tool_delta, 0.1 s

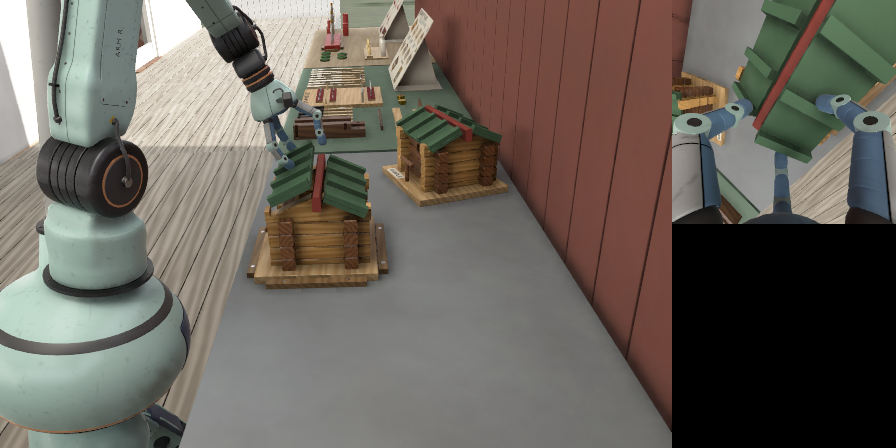R -92 404 1192, 43 90 -1, -90 43 0, 83, tips 0 -48 146, 45 22 147, -46 21 146. Base. Camera 604, -2 43 90, 100 5 0

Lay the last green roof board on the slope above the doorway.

R501503505500500501485t500500500i488498498m512499499 B500500500
